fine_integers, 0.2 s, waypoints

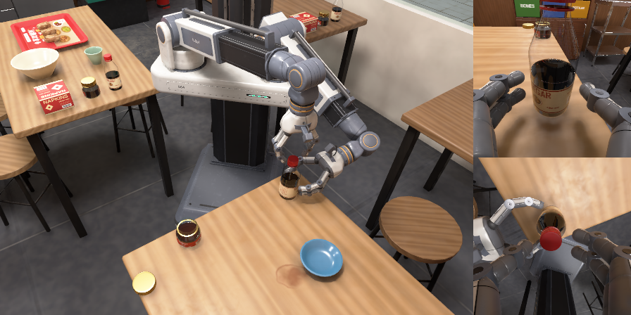R 477 269 172, 1 0 -100, 40 -92 0, 46, tips 0 -32 146, 12 32 147, -12 31 147. L 461 290 54, 54 -80 -26, -83 -56 0, 65, tips 0 42 145, 12 -40 147, -12 -40 147. Camera 1202 253 833, -71 -14 -69, -20 98 1
47658,26877,17242,30738,6470,94,4619,0,-3199,14554,1151,3171,14668,-1152,3090,14677,46090,28981,5427,18764,-10001,14358,6511,0,4187,14526,1151,-4041,14689,-1152,-4027,14688

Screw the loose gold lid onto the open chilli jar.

50247,24427,18759,29869,9541,625,8037,0,-4955,14549,1152,4844,14662,-1151,4859,14672,44017,32048,6328,18756,-9999,14353,6866,0,4310,14522,1151,-4179,14684,-1152,-4165,14683
